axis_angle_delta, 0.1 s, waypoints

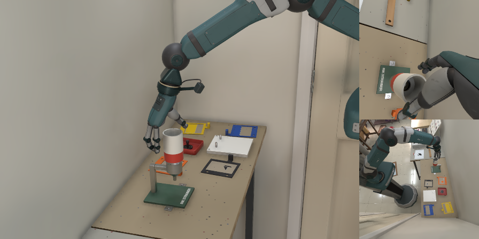R 578 370 207, -3 -43 -90, 39 83 -40, 96, tips 15 -10 124, 24 103 125, 7 104 126. Camera -66 1324 743, 50 -78 -39, -85 -52 -4

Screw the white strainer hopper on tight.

position: -0.2 0.0 -0.2; rotation: -0.36 0.14 0.92 16.1; thumb: 0.0 0.0 0.1; index: 0.0 0.0 0.0; middle: 0.0 0.0 0.0
